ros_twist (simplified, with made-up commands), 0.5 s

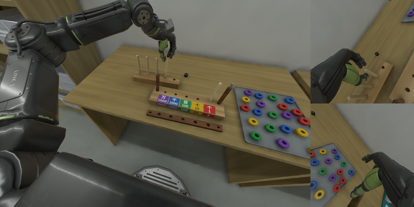R 538 -501 1014, 1 0 -100, 94 35 1, 96, tips 15 -12 123, 23 106 124, 6 106 125, -10 40 66, -21 39 60. L 580 110 956, 8 -5 -100, -87 49 -9, 23, tips 15 -28 124, 24 -66 125, 6 -65 125, -10 -40 66, -21 -39 60. Base. Camera 95 20 1224, 60 18 -78, 29 -96 0

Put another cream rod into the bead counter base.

right_twist: {linear: {x: 0.000, y: 0.000, z: 0.000}, angular: {x: 0.00, y: 0.00, z: 0.00}}
right_gripper: {position: 0.096}
right_thumb: {thumb_x: 0.000, thumb_y: 0.000, thumb_z: 0.000}
right_index: {index_x: 0.000, index_y: 0.000, index_z: 0.000}
right_middle: {middle_x: 0.000, middle_y: 0.000, middle_z: 0.000}
right_ring: {ring_x: 0.000, ring_y: 0.000, ring_z: 0.000}
right_little: {little_x: 0.000, little_y: 0.000, little_z: 0.000}
left_twist: {linear: {x: -0.001, y: 0.001, z: -0.036}, angular: {x: 0.00, y: 0.00, z: 0.00}}
left_gripper: {position: 0.011}
left_thumb: {thumb_x: 0.000, thumb_y: -0.012, thumb_z: 0.000}
left_index: {index_x: 0.000, index_y: 0.013, index_z: 0.000}
left_middle: {middle_x: 0.001, middle_y: 0.016, middle_z: 0.000}
left_ring: {ring_x: 0.000, ring_y: 0.000, ring_z: 0.000}
left_little: {little_x: 0.000, little_y: 0.000, little_z: 0.000}
cmd_vel: {linear: {x: 0.000, y: 0.000}, angular: {z: 0.000}}
